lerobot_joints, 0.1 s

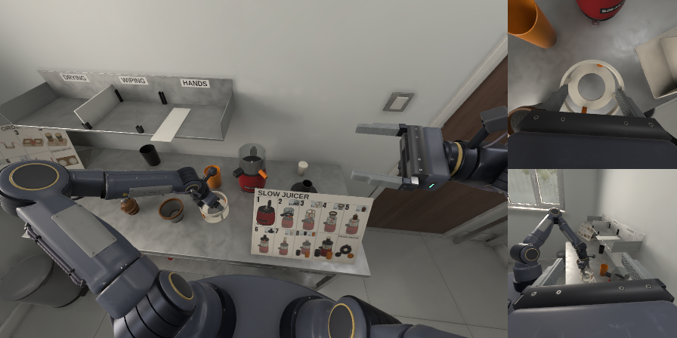R joints 15 -12 -6 108 60 89 66, 342 -175 1348, 26 95 -16, 95 -23 19, 110. L joints 50 45 52 119 101 -43 22, 441 224 918, 23 -14 -96, -52 -86 0, 91. Torso joints 586. Base. Head 6 48. Camera 50 9 1598, 66 7 -75, 10 -99 0
{"right_j1.pos": 14.5, "right_j2.pos": -12.3, "right_j3.pos": -6.1, "right_j4.pos": 108.4, "right_j5.pos": 59.9, "right_j6.pos": 89.5, "right_j7.pos": 65.8, "right_grip.pos": 100, "left_j1.pos": 49.7, "left_j2.pos": 44.8, "left_j3.pos": 52.2, "left_j4.pos": 118.8, "left_j5.pos": 100.5, "left_j6.pos": -42.8, "left_j7.pos": 22.4, "left_grip.pos": 83, "t1.pos": 586.0, "forward.pos": 0.0, "left.pos": 0.0, "turn_left.pos": 0.0, "pan.pos": 6.0, "tilt.pos": 48.4}

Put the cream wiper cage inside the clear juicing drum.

{"right_j1.pos": 14.5, "right_j2.pos": -12.3, "right_j3.pos": -6.1, "right_j4.pos": 108.4, "right_j5.pos": 59.9, "right_j6.pos": 89.5, "right_j7.pos": 65.8, "right_grip.pos": 100, "left_j1.pos": 45.4, "left_j2.pos": 40.2, "left_j3.pos": 56.0, "left_j4.pos": 116.3, "left_j5.pos": 108.5, "left_j6.pos": -47.7, "left_j7.pos": 26.6, "left_grip.pos": 90, "t1.pos": 586.0, "forward.pos": 0.1, "left.pos": 0.0, "turn_left.pos": 0.0, "pan.pos": 6.0, "tilt.pos": 48.4}
